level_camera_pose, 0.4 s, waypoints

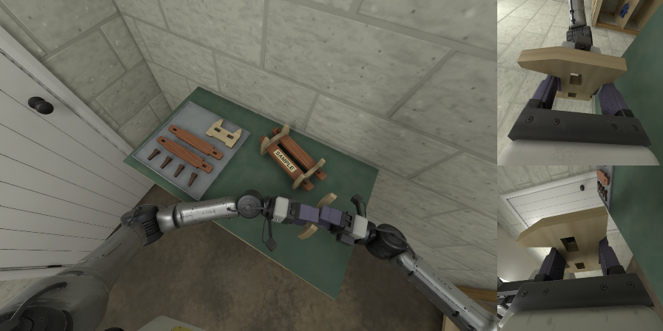R 207 544 104, -92 1 40, 0 100 -1, 55. L 173 544 98, 97 0 -24, 0 100 0, 70. Base. Head 15 64. Camera 702, 0 90 44, 100 0 0
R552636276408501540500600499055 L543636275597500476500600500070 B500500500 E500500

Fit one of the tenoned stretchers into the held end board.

R552636276408500540500600499045 L533636278597502478497600498060 E499500
